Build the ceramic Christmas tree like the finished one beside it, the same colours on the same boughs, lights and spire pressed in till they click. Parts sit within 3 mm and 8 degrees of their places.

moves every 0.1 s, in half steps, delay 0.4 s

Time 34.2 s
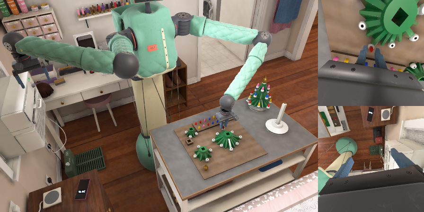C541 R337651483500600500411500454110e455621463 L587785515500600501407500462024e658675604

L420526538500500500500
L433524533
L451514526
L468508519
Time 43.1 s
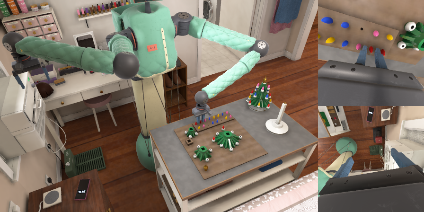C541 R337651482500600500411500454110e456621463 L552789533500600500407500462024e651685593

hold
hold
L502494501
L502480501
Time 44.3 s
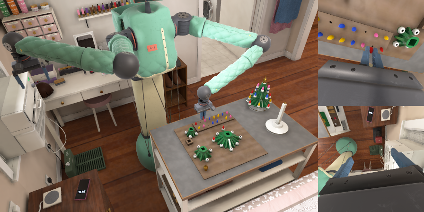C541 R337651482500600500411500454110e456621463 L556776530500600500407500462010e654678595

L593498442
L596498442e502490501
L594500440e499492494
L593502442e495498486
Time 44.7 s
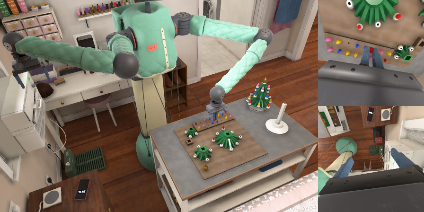C541 R337651483500600500411500454110e456621463 L574772518499600501407500462010e657670600

L591504441e495504486
L580514450e491510478
L565524459
L541528475
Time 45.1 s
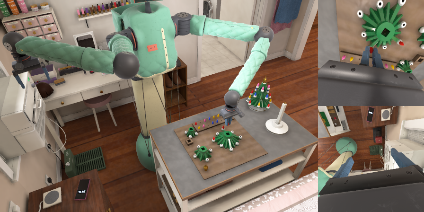C541 R337651483500600500411500454110e455621463 L591772507499600500407500462010e659668603

L521526488
L506516499
hold
hold
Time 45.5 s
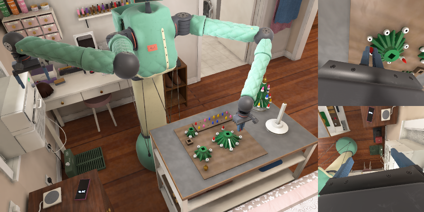C541 R337651483500600500411500454110e455621463 L610776495499600501407500462010e658668601

hold
hold
hold
L498508503
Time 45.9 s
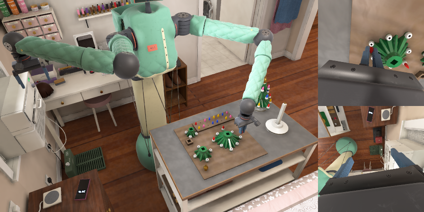C541 R337651483500600500411500454110e455621463 L611780495500600500407500462010e657671600

L498520503
L498526503
L499524502
L499522502
L500516503
L500508503e494504485
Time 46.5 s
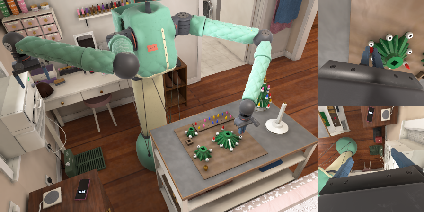C541 R337651483500600500411500454110e455621463 L611782495500600500407500462010e657672600

Le494504485
hold
hold
L500518503
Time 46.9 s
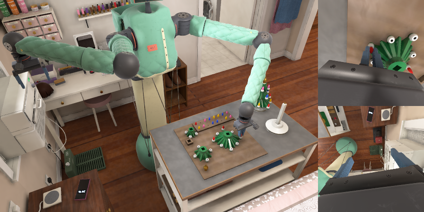C541 R337651483500600500411500454110e455621463 L611786495500600500407500462010e656674599

L500532503
L500530503
L500522503
L499512504
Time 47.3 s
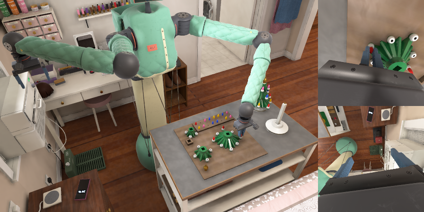C541 R337651483500600500411500454110e456621463 L611787495500600500407500462010e656674599

L499500504500500500513
L499498504
hold
L499496504
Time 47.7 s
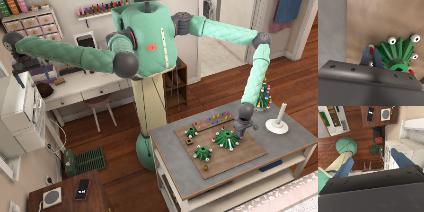C541 R336651483500600500411500454110e456621463 L611788495500600500407500462011e656675598

L499492504
L498472503
L494450505e500480493
L471434516e504472501
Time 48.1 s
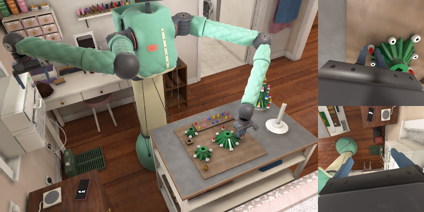C541 R337651482500600500411500454110e456621463 L611788494500600500407500462024e656675599

L445436531e505476504
L418452544e501488498
L406478552e495498486
L395494557
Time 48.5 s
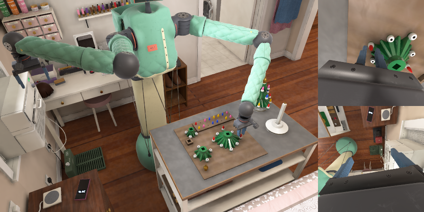C541 R337651483500600500411500454110e455621463 L610785495500600500407500462024e657672600

L397500555
L397502555
L399502555e485520469
L398502556e481518461
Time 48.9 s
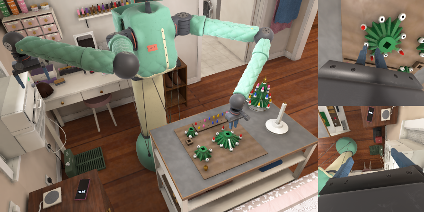C541 R337651483500600500411500454110e455621463 L596774503500600500407500462024e658668601

L402500554e480520460
L398504556e478528459
L402508554e475532457
L413518550e472538457
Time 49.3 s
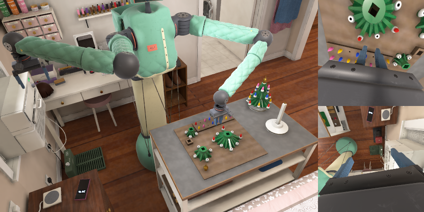C541 R337651483500600500411500454110e456621463 L574775514500600500407500462024e656671597

L429526539e471542461
L457530525e481534476
L480526513e486522485
L495516506
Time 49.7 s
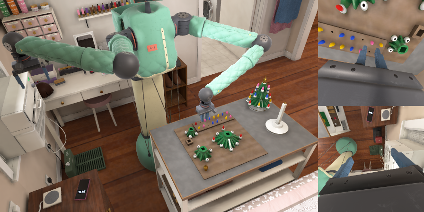C541 R337651483500600500411500454110e456621463 L554776525500600500407500462024e652676590

L499506504
hold
hold
L502510501
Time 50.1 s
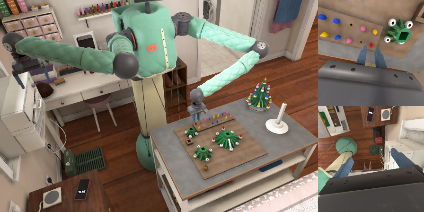C541 R337651482500600500411500454110e456621463 L543782530500600500407500462024e648682584

L502524501
L500530503
L500526503
L500516503
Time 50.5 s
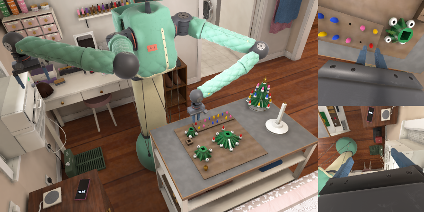C541 R337651483500600500411500454110e456621463 L543783530500600500407500462024e648683584

L500508503
hold
hold
L500498503500498500476
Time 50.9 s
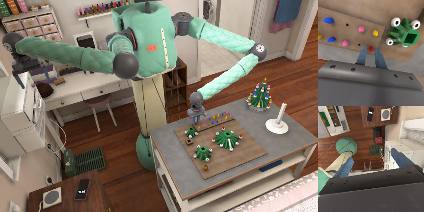C541 R337651482500600500411500454110e456621463 L543788530500600500407500462024e647687584

hold
hold
hold
L500496503
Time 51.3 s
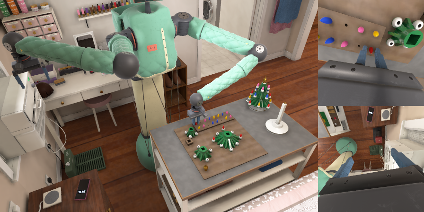C541 R337651483500600500411500454110e456621463 L543790530500600500407500462024e647687584

L500482503
L503462500e505476496
L509438492e510460497
L518424479e511450498
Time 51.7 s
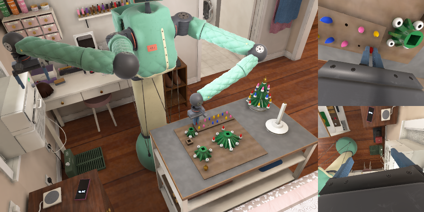C541 R337651482500600500411500454110e456621463 L543790530500600500408500461010e647688584

L535432459e514454505
L554448438e511460506
L562470427e506468499
L565486419e500478493
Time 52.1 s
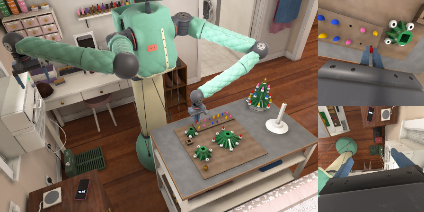C541 R337651482500600500411500454110e456621463 L544781529500600500408500461010e648683584

L565496419e497488490
L567498420e496494489
L567498420e492498484
L567500420e490498480
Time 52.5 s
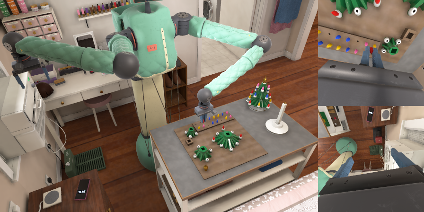C541 R337651483500600500411500454110e456621463 L555772515500600500408500461010e650674586

L565498419e486500475
L568498418e485504474
L566502422e483510472
L566508422e479510467
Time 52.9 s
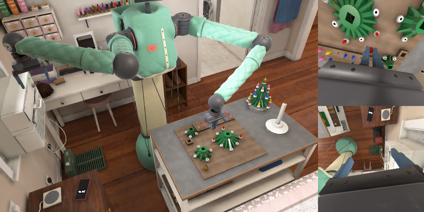C541 R337651482500600500411500454110e456621463 L568772498500600501408500461010e650672584

L554518433e476518465
L545526449e477522468
L526528472
L512522487
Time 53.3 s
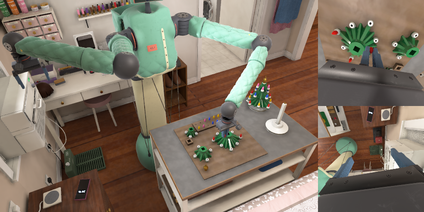C541 R337651482500600500411500454110e455621463 L581773483500600501408500461010e648671580

L504512498
hold
hold
hold
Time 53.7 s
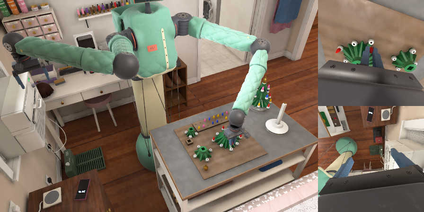C541 R337651482500600500411500454110e455621463 L590778471500600501408500461010e645673576

L500510503
L500520503
L499526504
L499522502
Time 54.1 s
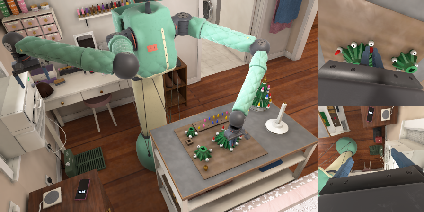C541 R337651483500600500411500454110e455621463 L590780471500600500408500461010e644675575

L499520502
L500516503
L500510503
L500504503
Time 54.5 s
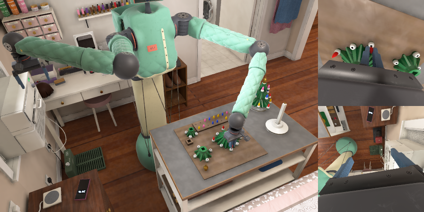C541 R337651482500600500411500454110e455621463 L590784471500600500408500461010e644677575

hold
hold
L500520503
L500534503e483522482
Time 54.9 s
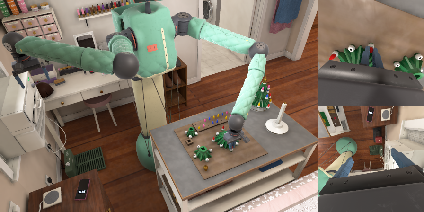C541 R337651483500600500411500454110e455621463 L590786471500600500408500461010e643679574

L500530503
L499522504
L499510504
L499500504500500500513
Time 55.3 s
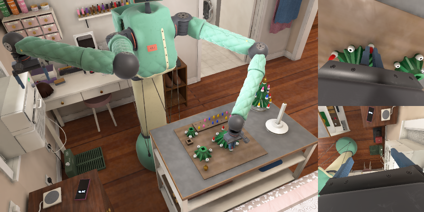C541 R337651483500600500411500454110e456621463 L590788471500600500408500461011e643680574

L499498504
hold
L499494504
L499488504
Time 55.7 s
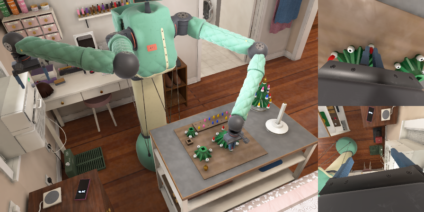C541 R337651483500600500411500454110e456621463 L590788471500600500408500461011e642679573

L499472504
L497454508
L481438526500496500500e510472507
L459438549500492500500e513470512
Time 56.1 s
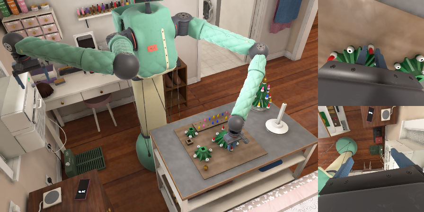C541 R337651482500600500411500454110e455621463 L590788471500600500408500461024e643679574

L440456570500490500500e514482518
L430482585502492501500e510504517
L428498586502492501500e506514515
L427506588502490501500e503516510
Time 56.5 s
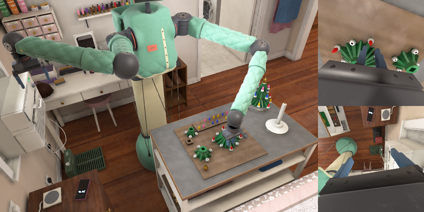C541 R337651482500600500411500454110e455621463 L587779474500600500408500460024e644675576

L426510587500490500500e499520504
L426510587500490500500e499522504
L426510587500492500500e497522500
L427510585500492503500e494524498
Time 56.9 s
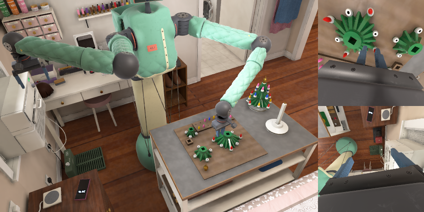C541 R337651483500600500411500454110e455621463 L573775490500600500411500454024e648673581

L433514577500492503500
L444516565500492500500
L463518547
L480516527
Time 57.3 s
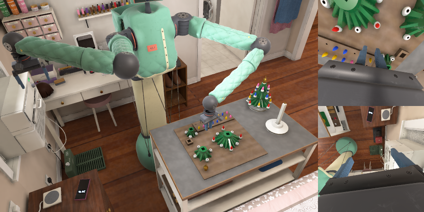C541 R337651482500600500411500454110e456621463 L558778507501600500414500448024e648676583

L493510512
hold
L500498503
hold
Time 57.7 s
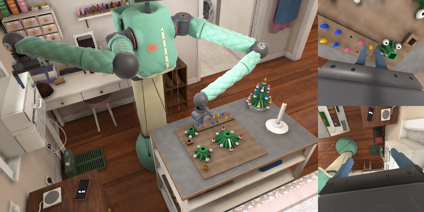C541 R337651483500600500411500454110e456621463 L548781519500600499417500445024e647681582

L500500503
L502512501
L502524501
L500530503e492514491
L500526503
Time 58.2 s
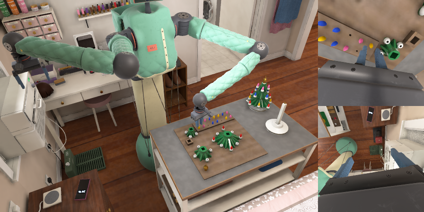C541 R337651482500600500411500454110e456621463 L547783520500600500417500445024e647683582

L500518503
L500508503
hold
L500498503
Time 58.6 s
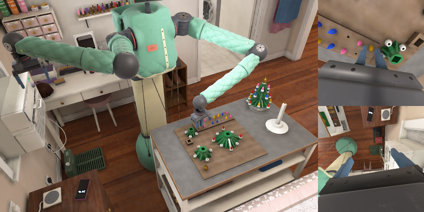C541 R337651483500600500411500454110e456621463 L547787520500600500417500445024e646685582

L500498503500500500476
hold
hold
hold
L502488501
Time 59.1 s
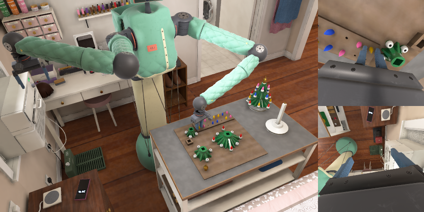C541 R337651483500600500411500454110e456621463 L547790520500600500417500445024e646686582

L503472500
L519454492499496502500
L546446479499492502500
L573450465500490500500e524456525
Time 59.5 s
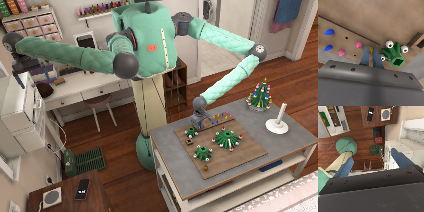C541 R337651482500600500411500454110e456621463 L547790520500600500417500445011e646686582

L589466457500488500500
L591484455500488500500
L585500459500490500500
L567506467500494500500
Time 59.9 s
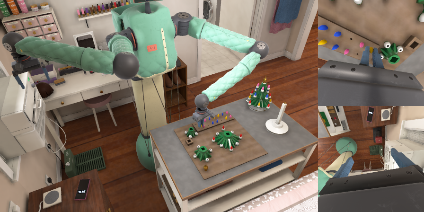C541 R337651482500600500411500454110e456621463 L551782517500600500418499442011e648682585

L546506479498496499500
L526502489e496498492
hold
L502496501500500500500
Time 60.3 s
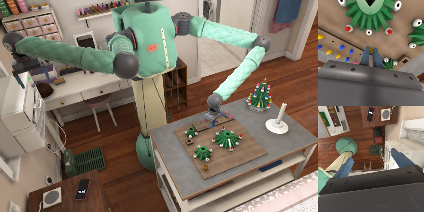C541 R337651483500600500411500454110e456621463 L569778508499600500423500436011e653676591

hold
hold
L500510503
L500522503
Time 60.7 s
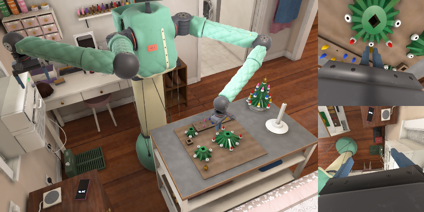C541 R337651483500600500411500454110e455621463 L576779505500600499424500435011e653675592

L500526503
L500524503
L500520503
L500516503
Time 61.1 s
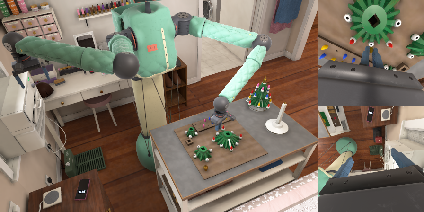C541 R337651483500600500411500454110e455621463 L576781505500600500424500435011e653676592

L500508503
L500504503
hold
hold
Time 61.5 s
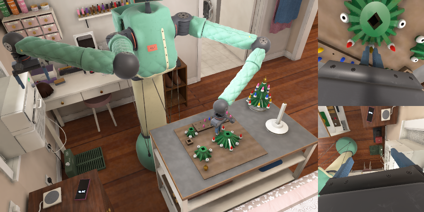C541 R337651482500600500411500454110e456621463 L576786505500600500424500435011e652679592

L500520503
L500534503
L500530503
L500522503
L500510503e496504492
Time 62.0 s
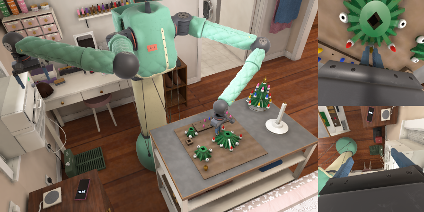C541 R337651483500600500411500454110e456621463 L575786505500600500424500435011e652680591

L500500503502500501513e498500493
L500496503e498500493
Le498502496
hold
